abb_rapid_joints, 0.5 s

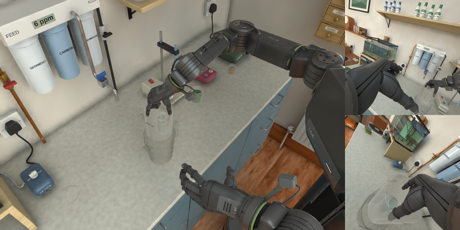R joints 81 56 -78 108 57 -69 50, 572 -217 258, 4 0 -100, 100 9 4, 45, tips 14 0 106, 13 77 107, 6 37 62, -8 34 55, -18 33 50. L joints 39 46 -12 134 68 -64 78, 463 106 432, 10 -89 -45, -99 -3 -16, 81, tips 13 10 103, 18 -89 104, 3 -89 105, -11 -90 102, -24 -88 86. Torso joints 817. Camera 550 381 923, -3 -66 -75, -100 5 0
T_ROB_R: MoveAbsJ [81.2,55.9,-77.9,108.3,57.4,-69.4,50.4], vmax, fine, tool0;
T_ROB_R: g_MoveTo 44.8;
T_ROB_R: Set_thumb [14.0,-0.4,105.9];
T_ROB_R: Set_index [13.2,77.2,107.0];
T_ROB_R: Set_middle [5.7,36.8,62.3];
T_ROB_R: Set_ring [-8.1,33.6,55.0];
T_ROB_R: Set_little [-18.0,33.1,50.2];
T_ROB_L: MoveAbsJ [38.9,46.5,-12.1,133.6,68.5,-63.7,77.7], vmax, fine, tool0;
T_ROB_L: g_MoveTo 80.6;
T_ROB_L: Set_thumb [12.6,10.3,103.3];
T_ROB_L: Set_index [17.8,-89.0,104.3];
T_ROB_L: Set_middle [3.3,-89.5,105.3];
T_ROB_L: Set_ring [-10.6,-90.1,102.1];
T_ROB_L: Set_little [-23.6,-87.9,85.7];
Set_torso [816.6];

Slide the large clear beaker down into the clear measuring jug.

T_ROB_R: MoveAbsJ [74.3,55.7,-80.0,107.1,50.4,-63.2,52.9], vmax, fine, tool0;
T_ROB_R: g_MoveTo 80.0;
T_ROB_R: Set_thumb [16.3,-37.5,88.0];
T_ROB_R: Set_index [14.1,115.4,86.0];
T_ROB_R: Set_middle [5.6,36.8,62.4];
T_ROB_R: Set_ring [-8.2,33.8,54.4];
T_ROB_R: Set_little [-17.8,33.2,50.2];
